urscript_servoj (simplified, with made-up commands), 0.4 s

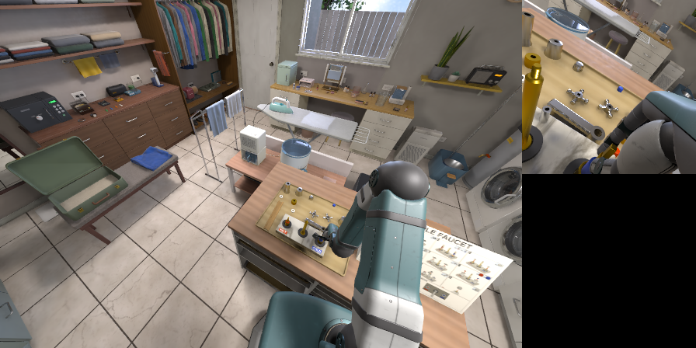R joints 0 50 135 -44 20, 480 28 106, 7 21 -98, 96 -27 1, 0, tips 15 37 124, 16 56 125, 7 44 64. Torso joints 848. Base. Camera 16 199 941, 66 22 -71, 32 -95 0
servoj([-0.0055, 0.8716, 2.3506, -0.7694, 0.3514])
rq_move(255)
set_thumb([0.015, 0.037, 0.124])
set_index([0.016, 0.056, 0.125])
set_middle([0.007, 0.044, 0.064])
set_torso([0.848])
set_base([0.000, 0.000, 0.0000])

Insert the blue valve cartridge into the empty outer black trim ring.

servoj([-0.0047, 0.9535, 2.3100, -0.8074, 0.3507])
set_thumb([0.020, 0.070, 0.107])
set_index([0.023, 0.024, 0.107])
set_middle([0.007, 0.045, 0.063])
set_base([0.000, 0.000, -0.0001])
